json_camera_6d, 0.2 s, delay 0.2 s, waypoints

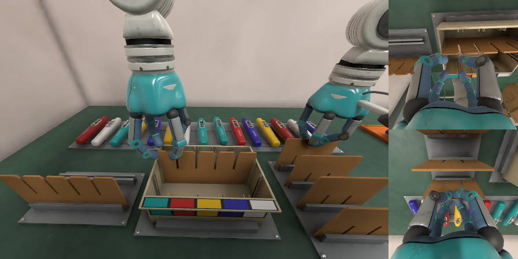R 270 24 314, 0 83 56, -69 -40 60, 1, tips 0 -7 122, 7 0 122, 0 8 122, -8 0 122. L -52 32 247, 2 87 50, 74 -34 57, 32, tips 0 23 123, 22 0 123, 0 -22 123, -22 0 123. Base. Head 0 34. Camera 293, 0 -83 -56
{"right": {"position": [0.270, 0.024, 0.314], "rotation": [-0.724, 0.383, -0.573, -0.689, -0.404, 0.601], "gripper": 0.001, "thumb": [0.000, -0.007, 0.122], "index": [0.007, 0.000, 0.122], "middle": [0.000, 0.008, 0.122], "ring": [-0.008, 0.000, 0.122]}, "left": {"position": [-0.052, 0.032, 0.247], "rotation": [-0.668, -0.360, 0.651, 0.744, -0.343, 0.574], "gripper": 0.032, "thumb": [0.000, 0.023, 0.123], "index": [0.022, 0.000, 0.123], "middle": [0.000, -0.022, 0.123], "ring": [-0.022, 0.000, 0.123]}, "base": [0.000, 0.000, 0.000], "head": [0.001, 0.590]}

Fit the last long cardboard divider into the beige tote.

{"right": {"position": [0.270, 0.024, 0.312], "rotation": [-0.724, 0.380, -0.575, -0.689, -0.400, 0.604], "gripper": 0.000, "thumb": [0.000, 0.010, 0.112], "index": [-0.014, -0.002, 0.107], "middle": [0.000, -0.013, 0.108], "ring": [0.013, -0.002, 0.108]}, "left": {"position": [-0.217, 0.051, 0.218], "rotation": [-0.686, -0.401, 0.607, 0.728, -0.373, 0.575], "gripper": 0.032, "thumb": [0.000, 0.022, 0.123], "index": [0.023, 0.000, 0.123], "middle": [0.000, -0.024, 0.123], "ring": [-0.024, 0.000, 0.123]}, "base": [0.000, 0.000, 0.000], "head": [0.001, 0.590]}
